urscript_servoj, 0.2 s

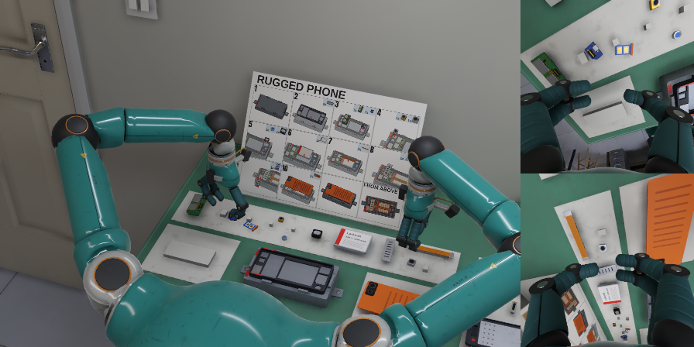R joints 120 75 -76 99 103 -93 -118, 532 -238 88, 0 0 -100, -98 19 0, 21, tips 0 -20 130, 12 18 131, -12 18 131. L joints 139 72 -102 106 -70 78 -60, 509 193 71, 1 0 -100, -45 -89 0, 42, tips 0 30 131, 12 -29 131, -12 -29 131. Torso joints 350. Base. Camera -754 -376 1331, 72 27 -64, 34 -94 -2
servoj([2.0930, 1.3169, -1.3306, 1.7305, 1.7948, -1.6264, -2.0566]) # right
rq_move(213) # right
set_thumb([0.000, -0.020, 0.130]) # right
set_index([0.012, 0.018, 0.131]) # right
set_middle([-0.012, 0.018, 0.131]) # right
servoj([2.4174, 1.2617, -1.7836, 1.8436, -1.2212, 1.3677, -1.0449]) # left
rq_move(170) # left
set_thumb([0.000, 0.030, 0.131]) # left
set_index([0.012, -0.029, 0.131]) # left
set_middle([-0.012, -0.029, 0.131]) # left
set_torso([0.350])
set_base([0.000, 0.000, 0.0000])

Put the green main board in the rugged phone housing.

servoj([2.0927, 1.3162, -1.3312, 1.7297, 1.7944, -1.6262, -2.0569]) # right
rq_move(212) # right
set_thumb([0.000, -0.019, 0.130]) # right
set_index([0.012, 0.019, 0.131]) # right
set_middle([-0.012, 0.019, 0.131]) # right
servoj([2.3973, 1.3185, -1.8116, 1.7445, -1.2323, 1.3879, -0.9143]) # left
rq_move(174) # left
set_thumb([0.000, 0.030, 0.129]) # left
set_index([0.012, -0.027, 0.131]) # left
set_middle([-0.012, -0.027, 0.131]) # left
